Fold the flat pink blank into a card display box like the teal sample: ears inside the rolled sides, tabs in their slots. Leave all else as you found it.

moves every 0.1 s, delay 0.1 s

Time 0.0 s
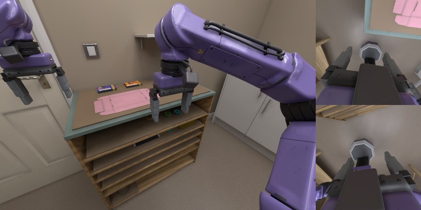C532 R509551323500600500591500542094e584529303 L413542331500600500591500542094e428532261

hold
B503500500
B512500499
B525500498
B538500498
B548500497
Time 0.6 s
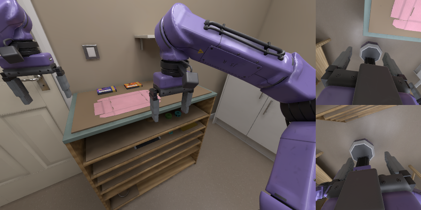C531 R509551324499600500591500542094e585529302 L413542331500600501591500542094e428532260

B555500496
B561500496
B564500496
B565500495
B562500495
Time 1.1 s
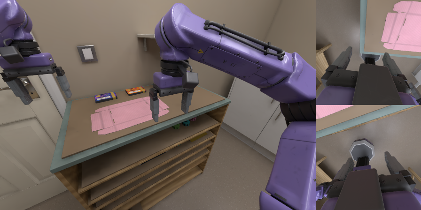C532 R509551324500600500591500542094e586529300 L413542331500600500591500542094e429532258

B558500496
B551500497
B541500497
B530500498
B518500498
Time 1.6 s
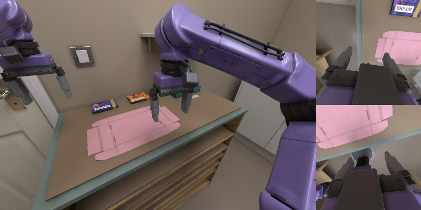C532 R510552323500600500591500542094e585529301 L413543331500600500591500542094e429532259

hold
hold
hold
hold
hold
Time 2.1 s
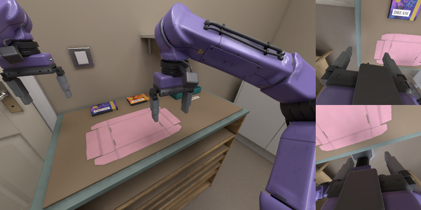C531 R509551324500600500591500542094e584529304 L413542331500600500591500542094e428532262

hold
hold
R498502501500491500500 L509504499
R495504504501482500500 L517509500500499500500
R493507506501474500500 L524513501500498500500
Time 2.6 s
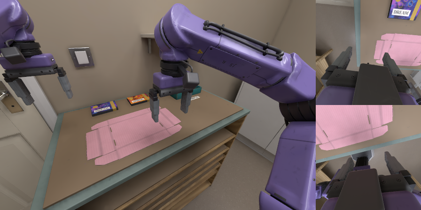C532 R509552324500600500588500547094e584529303 L415543331500600500591500542094e428531260

R492507506501471500500e493511516 L527514501
R491508507501468499500e491513518 L530516501500498500500
R490509507501465499500e490514519 L532517501500498500500
R489509508501463500500e490515518 L534518501500498500500
R489509508501462500497e490514516 L536519501500498500500
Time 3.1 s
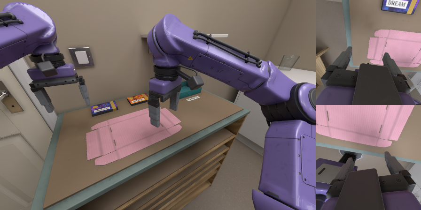C532 R505555327500600502555498584094e581534310 L428550331500600500589500545094e434522253

R489509508501462500500e491511512 L537519501500497500500
R489510507501461500500e491509510 L537519501
R489509507501462500500e492508509 L535518500501497499500
R489509507501463500500e492509509 L534518500e511497497
R490508507501465500500e492509509 L532517501500498500500e506499499
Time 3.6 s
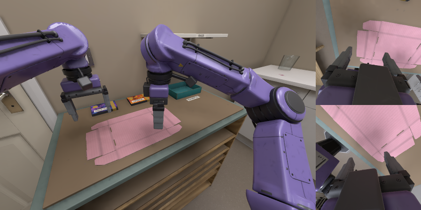C532 R500560330499600503497497600091e576539316 L444559332500600500587500548094e442519250

R491508507501467499500e493508508 L531516501500498500500e503501502
R492507507501471499500e493508507 L528515501500498500500e501502503
R493507505501475500500e494506505 L523513500e499502503
R495504503501484500500 L514507500e498502502
L506503500
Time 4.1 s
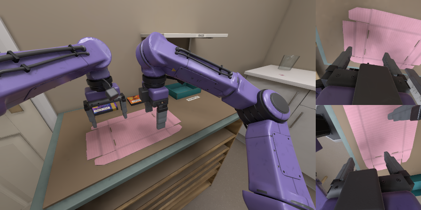C532 R496563333498600503452496588091e573542320 L457566333499600500586500551094e443520250

hold
hold
hold
R501517500 L499519500
R501533501 L497536500
R501541501 L497543500
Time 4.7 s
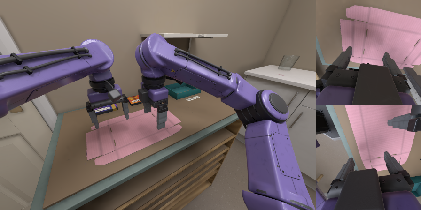C532 R496564334498600504449496586091e573544320 L458568333500600500586500551094e443520250

R500537501 L498535501
R500529500e505520507 L499525500
R500523499 L500517499
R500517500 L500513499
R500513500 L500510500
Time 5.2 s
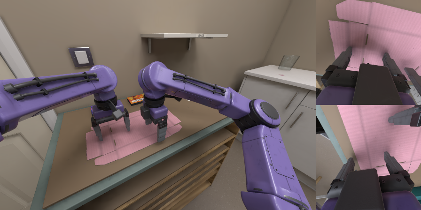C532 R496580334498600504449496586091e576553324 L457583333500600500586500551094e442520250

R500508500 L500509500
hold
hold
R497503505 L500511500
R494502509 L500512500
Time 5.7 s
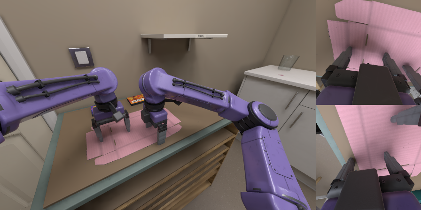C531 R496583334498600503449496586091e576555325 L457583333500600501586500551094e442520251

R494498510
R496494507
R500494499
R503497495
R503504494
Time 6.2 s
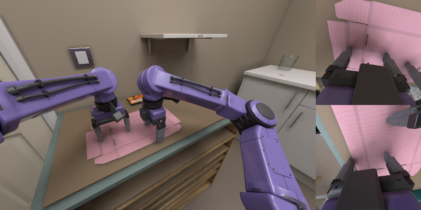C531 R495582336498600503449496586091e574554325 L456583333500600501586500551094e442520251

R501507498
R497507506e498508504
R494503511
R495499510
R496494507
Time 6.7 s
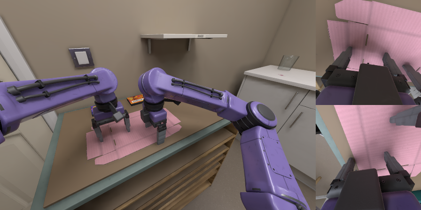C531 R495583335498600503449496586091e575556326 L456584333499600501586500551094e442520251

R497489504
R497487505
R496485508
R494485510
R492485513
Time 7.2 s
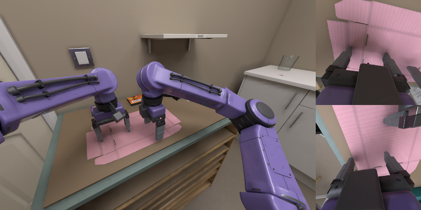C531 R494579337498600504449496586091e573553325 L457584333500600501586500551094e442520251

R490487517
R488491521
R487497524
R487504523e483507506
R488509521
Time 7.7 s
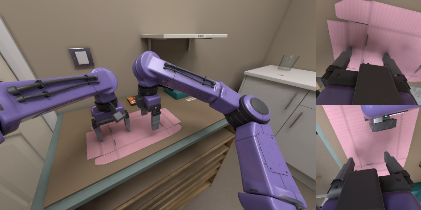C531 R490574344498600504449496586091e567550325 L457584333500600501586500551094e442520251

R490511516
R493510512
R496507507
R498502504
R496493506498500499500
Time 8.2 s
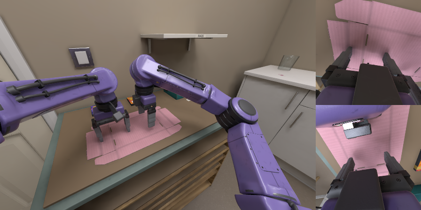C531 R486577351498600504449496586091e562553327 L457583333500600501586500551094e442520251

R492487513496500498500
R484492528494500497500
R477503540494500497500e452492496
R477516540e456499497
R482523532
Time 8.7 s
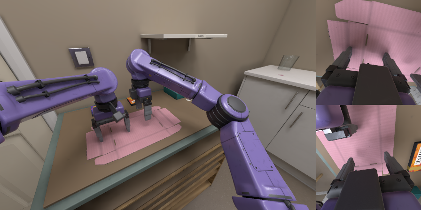C531 R481574359501600497449503586091e550549326 L456583333500600501586500551094e442520251

R490525518
R496523508
R499515502
hold
hold
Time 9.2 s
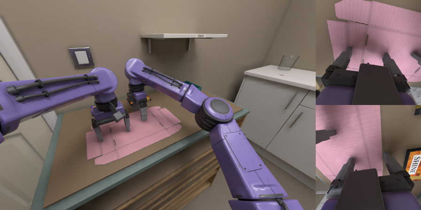C531 R477583367502600496449504586091e544553327 L457583333500600501586500551094e442520251

hold
R499488501
R501476498
R508476485501500500500
R517489470502500501500e538492500
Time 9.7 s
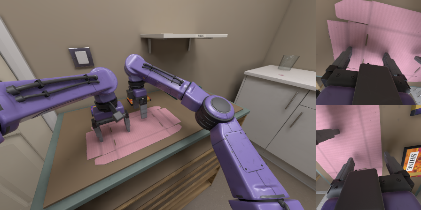C531 R477578366502600497449504586091e543550326 L457583333500600501586500551094e442520251

R524499460502500501500e552497501
R526502456502500502500e553498498
R526502455502500501500e548498495
R526502455502500501500e544499492
R526502455502500501500e540499490
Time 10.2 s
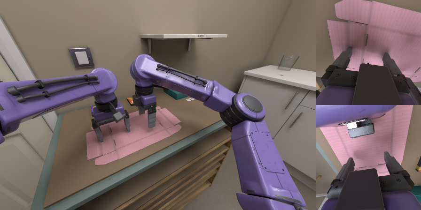C531 R488577347499600502449498586091e563548325 L457584333500600501586500551094e442520251

R524503458501500501500e536500490
R516509472
R507515488
R501519499499500500500
R499519502
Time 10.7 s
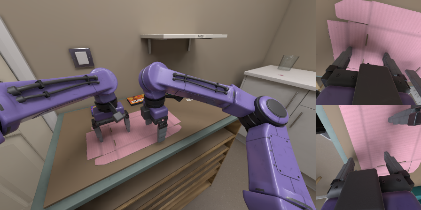C531 R496580334498600504449495586091e577549322 L456584333500600501586500551094e442520251

R499513502
hold
hold
hold
R496503506
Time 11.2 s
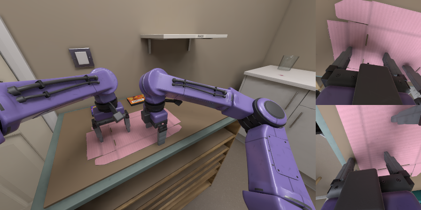C531 R496583334498600503449496586091e577551323 L457584333500600501586500551094e442520251

R494502510
R493499511
R496495507
R500494499
R503497494
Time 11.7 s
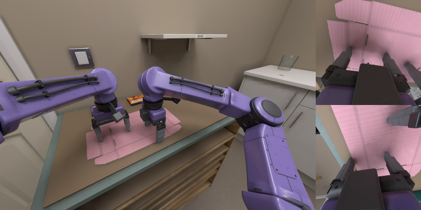C531 R495582336498600503449496586092e575550323 L456584333499600501586500551094e442520251

R503504494
R501508498
R497507506
R494504511e493504504
R494499510e493504504
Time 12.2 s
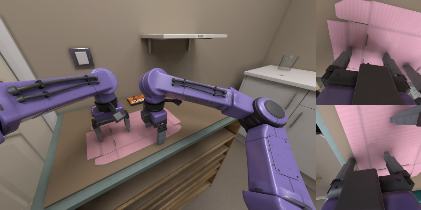C531 R495583335498600503449496586091e577550323 L456584333499600501586500551094e442520251

R496495507e496500501
R497490505e497495499
R497488506e497493498
R496485508e495492498
R494484510e492492499
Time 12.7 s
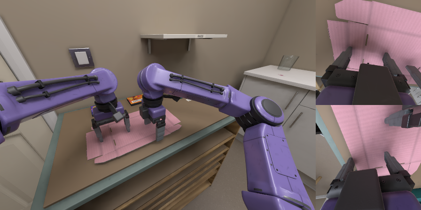C531 R494580336498600503449496586092e575550323 L456584333499600501586500551094e442520251

R491484514e488492500
R490487517e485494501
R488492521e482497503
R487497523
R487504523
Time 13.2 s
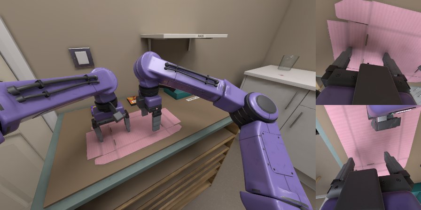C531 R490574343498600503449496586091e569546323 L457584333500600501586500551094e442520251

R488509521
R491511517
R493511511
R496507507
R497502504
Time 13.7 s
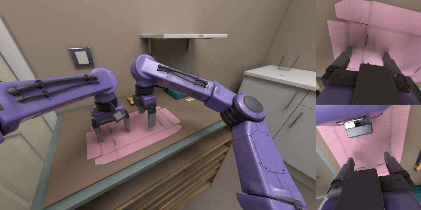C531 R486577350498600503449496586091e564548325 L457584333500600501586500551094e442520251

R496492507498500499500
R493486513496500497500
R484492528495500497500e463495500
R476503540495500497500e449505502
R477517540
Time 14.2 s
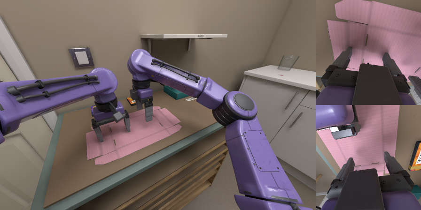C531 R482574357500600499449501586091e556546325 L456584333500600501586500551094e442520251

R482524531
R491525518
R496522508500500500500
R499515502
hold
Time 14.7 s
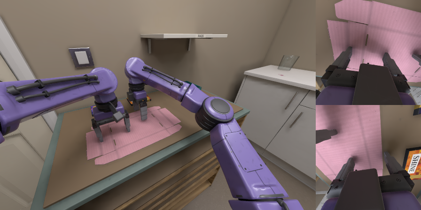C531 R477583367502600496449504586091e543552326 L457583333500600501586500551094e442520251

hold
hold
R499488501
R501476499
R508476485501500500500e514487496
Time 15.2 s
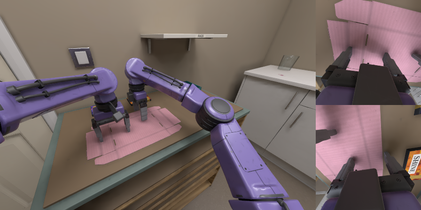C531 R477581366502600497449504586091e544552326 L457583333500600501586500551094e442520251

R517489470502500501500e539493500
R524499460503500501500e552497501
R526502456502500501500e552497497
R526502455502500501500e547497494
R526502455501500501500e544498492
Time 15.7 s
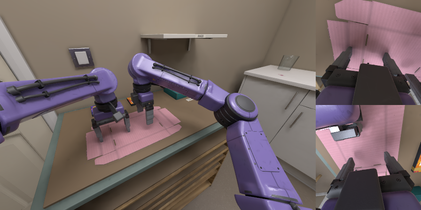C531 R485576351500600501449499586091e558548326 L456584333500600501586500551094e442520251

R526502455501500501500e541499490
R524503458501500501500e536500490
R516509472501500501500
R507515487
R501520499
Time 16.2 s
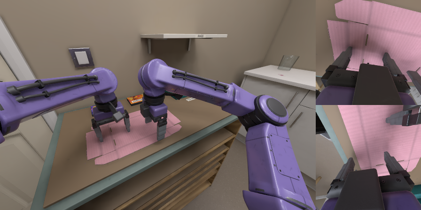C531 R496578334497600505449495586091e576548322 L456584333500600501586500551094e442520251

R498519502
R499513502
R499506501
hold
hold
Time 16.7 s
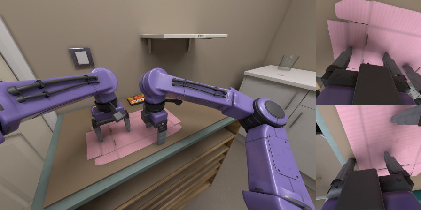C531 R496583334498600504449496586091e577551323 L457584333500600501586500551094e442520251

R496503507
R494503511
R494499511
R496495507
R500495499
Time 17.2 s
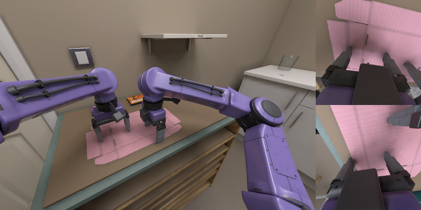C531 R495583336498600503449497586092e575551323 L456583333499600501586500551094e442520251

R503498494
R503504494
R502508498
R497507506e497507504
R494504511
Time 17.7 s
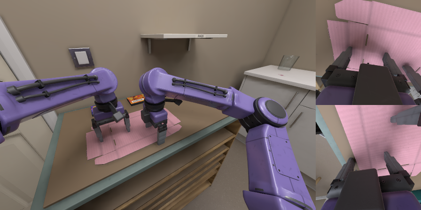C531 R496583334497600504449495586091e577550323 L457584333500600501586500551094e442520251

R493500511
R495495508
R497490505
R496488506
R495486507
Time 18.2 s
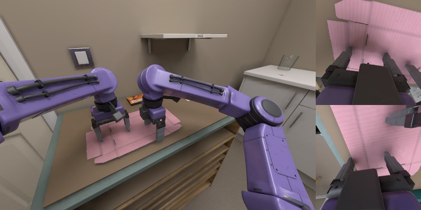C531 R494581336498600503449496586092e575550323 L456583333499600501586500551094e442520251

R494484510
R491484514
R489486518
R487491522
R485497525e481502506
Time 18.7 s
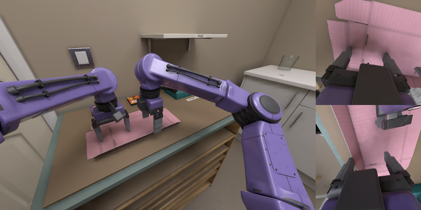C531 R492574341498600503449496586092e571546323 L456583333499600501586500551094e442520251

R485504525
R487510522
R490512517
R493512513
R495508508
